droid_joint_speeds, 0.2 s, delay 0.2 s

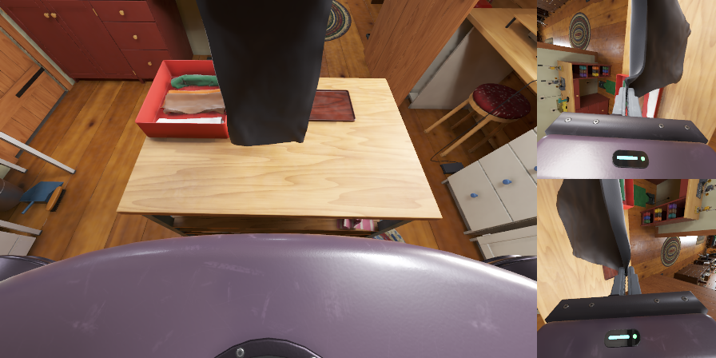R joints 155 31 -112 100 -72 22 69, 514 -105 514, 64 11 -76, 76 0 64, 4. L joints 151 36 -107 100 -73 21 66, 515 107 515, 63 -18 -75, -77 0 -64, 3. Torso joints 710. Base. Head 0 63. Camera 97 0 604, 46 0 -89, 0 -100 0

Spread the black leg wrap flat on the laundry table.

[-0.31, -0.19, -0.14, -0.47, 0.25, -0.29, -0.26, 0.96, -0.30, -0.17, -0.14, -0.44, 0.26, -0.29, -0.27, 0.97, 0.000, 0.000, 0.000, 0.00, 0.00, 0.00]
